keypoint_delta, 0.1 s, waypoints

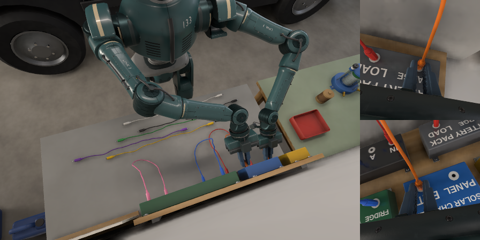R 291 744 146, 32 70 -64, 94 -14 31, 11. L 456 884 197, 21 71 -68, 95 1 30, 11. Base. Camera 1760, 5 92 39, 100 -5 0

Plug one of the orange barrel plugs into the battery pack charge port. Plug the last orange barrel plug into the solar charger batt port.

R501501500487502495513498504 L500501500514500505487500497 B500500500
